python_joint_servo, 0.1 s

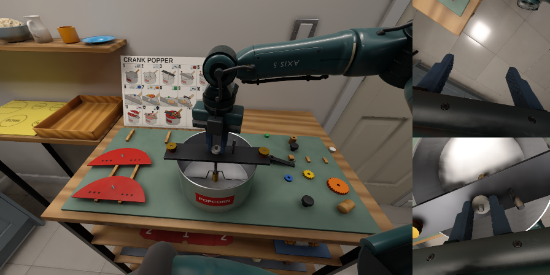R joints 112 35 -107 107 -73 81 95, 425 -120 999, -1 0 -100, -45 -89 0, 24. L joints 138 77 -126 117 -76 95 -48, 364 360 1032, 0 -1 -100, -100 -8 0, 78. Torso joints 376. Base. Head -13 41. Camera 111 -19 1313, 74 -17 -65, -23 -97 0
right.servo_j([1.955, 0.605, -1.863, 1.864, -1.280, 1.421, 1.657])
right.gripper.move(0.024)
left.servo_j([2.409, 1.347, -2.200, 2.047, -1.329, 1.660, -0.833])
left.gripper.move(0.078)
torso.move(0.376)
base.move(0.000, 0.000, 0.000)
head.move(-0.229, 0.708)

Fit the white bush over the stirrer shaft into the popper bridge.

right.servo_j([1.960, 0.605, -1.859, 1.862, -1.273, 1.429, 1.656])
right.gripper.move(0.000)
left.servo_j([2.410, 1.348, -2.199, 2.047, -1.328, 1.661, -0.833])
head.move(-0.227, 0.708)
